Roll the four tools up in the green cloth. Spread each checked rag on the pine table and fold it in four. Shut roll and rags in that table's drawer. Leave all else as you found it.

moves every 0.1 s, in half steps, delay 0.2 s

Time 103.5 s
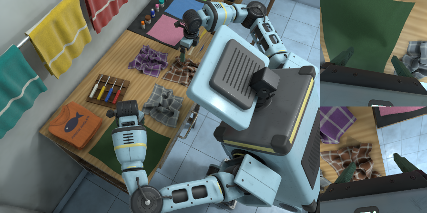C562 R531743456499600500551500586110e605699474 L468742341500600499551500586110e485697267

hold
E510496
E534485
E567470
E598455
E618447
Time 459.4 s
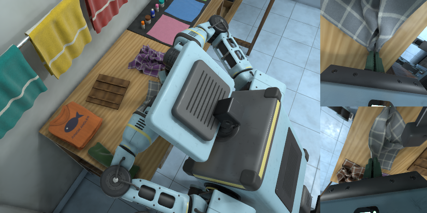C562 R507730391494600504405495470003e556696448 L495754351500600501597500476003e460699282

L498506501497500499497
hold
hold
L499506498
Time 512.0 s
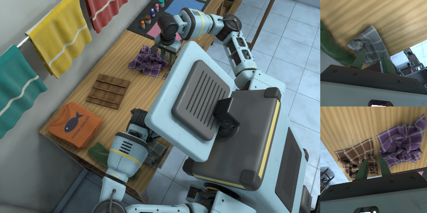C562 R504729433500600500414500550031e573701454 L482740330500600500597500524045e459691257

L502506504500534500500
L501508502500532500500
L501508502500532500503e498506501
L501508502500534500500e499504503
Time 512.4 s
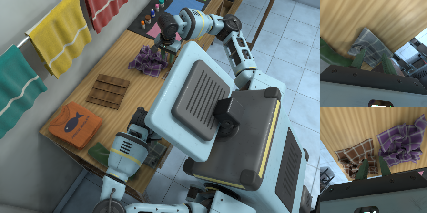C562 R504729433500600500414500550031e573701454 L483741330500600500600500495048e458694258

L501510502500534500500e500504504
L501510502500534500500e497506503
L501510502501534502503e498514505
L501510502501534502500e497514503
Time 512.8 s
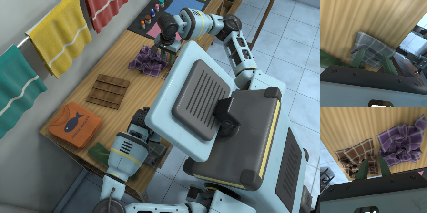C562 R504729433500600500414500550031e573701454 L483744331501600500595499469051e458695258

L500510500500532500500e498510501
L500516500500520500500
L500520500
L500526500
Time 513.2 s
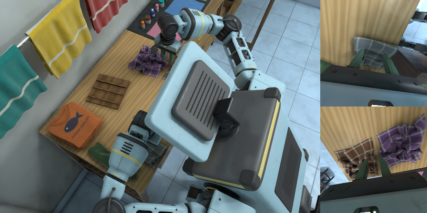C562 R504729433500600500414500550031e573701454 L483745331500600500586500450054e457698258

L500528500
L500524500
L500518500
L498510496
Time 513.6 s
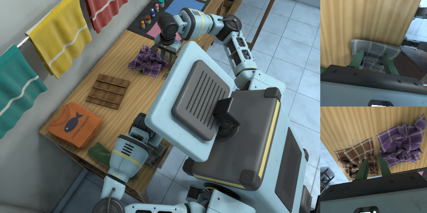C562 R504729433500600500414500550031e573701454 L483752331500600500586500449054e457701258

L498504495
L493500490
L492500486
L489500481
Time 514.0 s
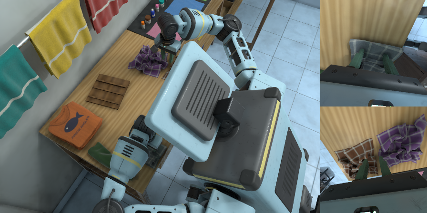C562 R504729433500600500414500550031e573701454 L483753330500600500586500449054e457702257

L488500479
L485500476
L484500474
L483500472e504496465
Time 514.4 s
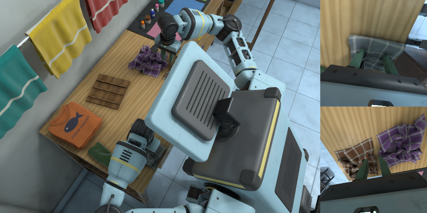C562 R504729433500600500414500550031e573701454 L480753325500600500586500449054e457703251

L483500472
L483500472
L484500474
L485500476
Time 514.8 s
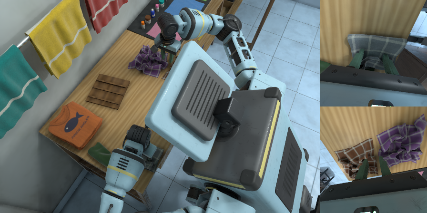C562 R504729433500600500414500550031e573700454 L476753319500600500586500449054e458703244

L488500477
L488500479
L491500484
L493500490
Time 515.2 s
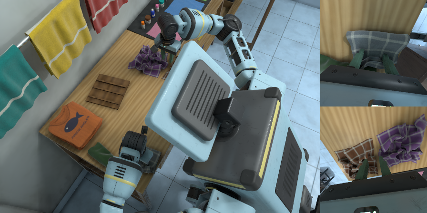C562 R504729433500600500414500550031e573700454 L474753314500600500586500449054e459704238

L495500494
hold
L499500498
hold
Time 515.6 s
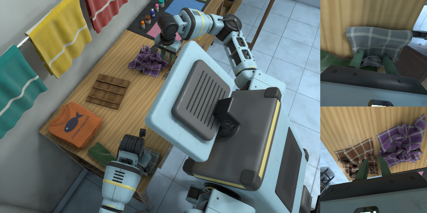C562 R504729433500600500414500550031e573700454 L472753312500600500586500449054e459704236

hold
hold
L501494502
L502486505
L505474506
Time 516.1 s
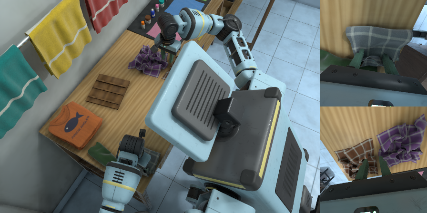C562 R504729433500600500414500550031e573700454 L472752312500600500586500449054e459704236

L506468508
L507464510
L507466510
L504472509e500480511
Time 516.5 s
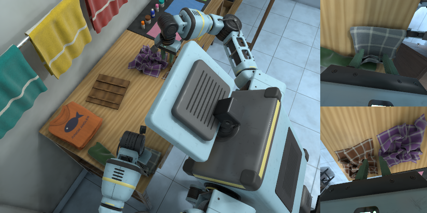C562 R504729433500600500414500550031e573700454 L473746314500600500586500449054e459701239

L502482505e501482508
L501492502
L500498500
hold
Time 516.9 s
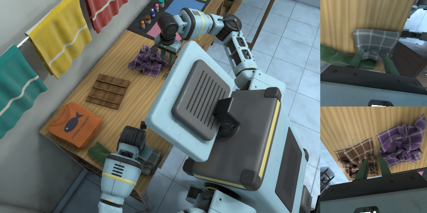C562 R504729433500600500414500550031e573700454 L474742315500600500586500449054e459697240

hold
L503510501500496500500
L503524503500490500500
L505538506500488500500
L508546508500490500500
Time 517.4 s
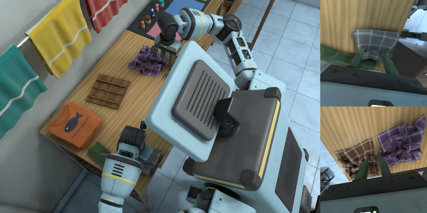C562 R504729433500600500414500550031e573700454 L474743316500600500587500451054e459698241

L509542509500490500500
L509530511500490500500
L508516514500494500500
L507506516
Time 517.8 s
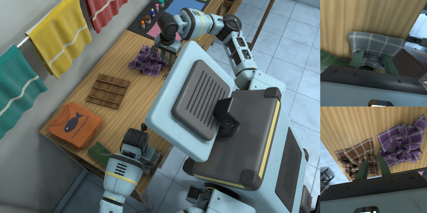C562 R504729433500600500414500550031e573700454 L476753318500600500591500459054e458703243

L507500521
L509500525
L508500527
L506500528e498492529
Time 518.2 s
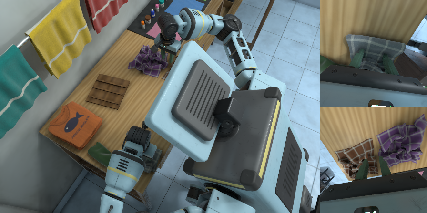C562 R504729433500600500414500550031e573700454 L478753321500600500592500460054e457703248

L507500525
L505500522
L503500516
L502498510
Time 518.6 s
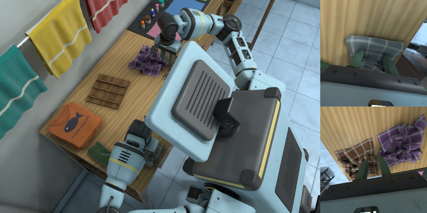C562 R504729433500600500414500550031e573701454 L479753328500600500592500460054e457702254

L499490503
L496478495
L496466491
L494460487
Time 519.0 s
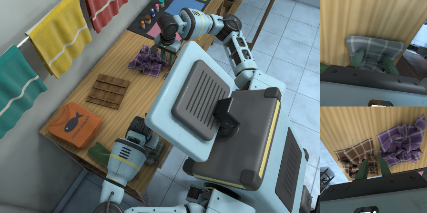C562 R504729433500600500414500550031e573701454 L479751329500600500592500460054e457701255

L495464489
L495472494
L497486497
hold
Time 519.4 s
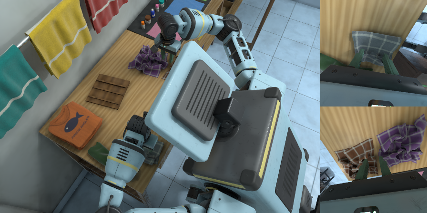C562 R504729433500600500414500550031e573701454 L478743326500600500592500460054e458697253

L500500500
hold
L500500500500498500496
L500500500498486501500
L500500500499474503495
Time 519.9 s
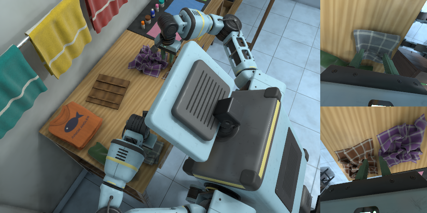C562 R504729433500600500414500550031e573701454 L478743326500600500592500461052e458697253

L500500500500468504495e504486505
L500502500500468504495
L501502502500468504500
L503502501497468503495
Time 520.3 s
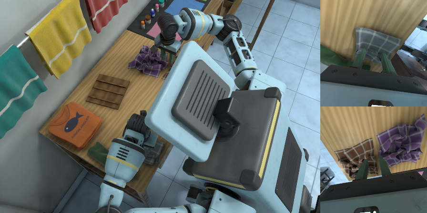C562 R504729433500600500414500550031e573700454 L478743326498600499598502479042e458695253

L503502501497468503500
L503502501499468503496
L503502501500468504500
L503502501500468504496e503486507
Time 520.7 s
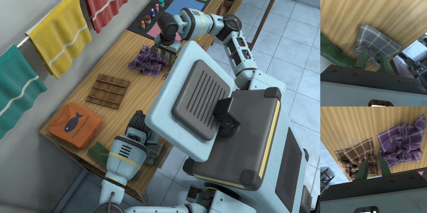C562 R504729433500600500414500550031e573700454 L478743327495600497600505506033e458694255

L503502503499468503500
L505502502499468503496
L504504500498470505500
L503504501498470505496
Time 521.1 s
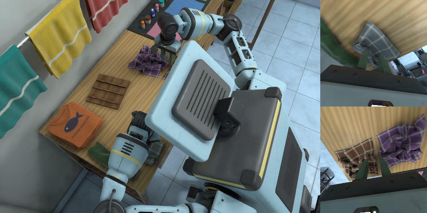C562 R504729433500600500414500550031e573700454 L479744327493600495595508531025e459691257

L503504501499468503500
L503504501499468503496
L503504501500468504500e504488509
L503504501500468504495
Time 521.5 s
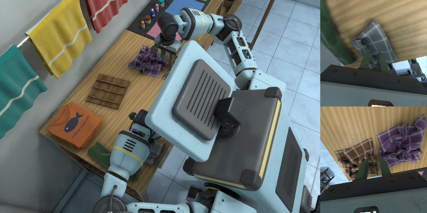C562 R504729433500600500414500550031e573700454 L480745327492599491585512552017e459690259

L504504500499468503500
L503504501499468503497
L503506501497468503500
L502506499497468503500
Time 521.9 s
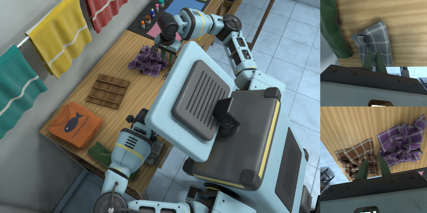C562 R504729433500600500414500550031e573701454 L480746327491599489569514571008e460689261

L502506499500468504500
L500508500500470504500
L500512500499482503500
L500516500500496500503
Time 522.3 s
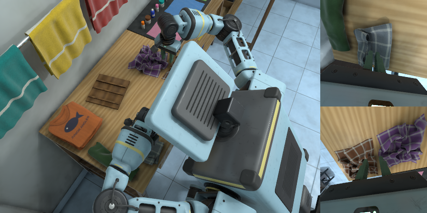C562 R504729433500600500414500550031e573701454 L481747327491599486551517584008e460688263

L500522500500500500503e499504503
L500524500500500500497
L501520502
L500516500
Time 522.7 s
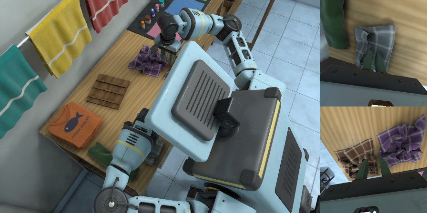C562 R504729433500600500414500550031e573700454 L481752327491598485547518587006e459689264

hold
hold
L499504498
hold
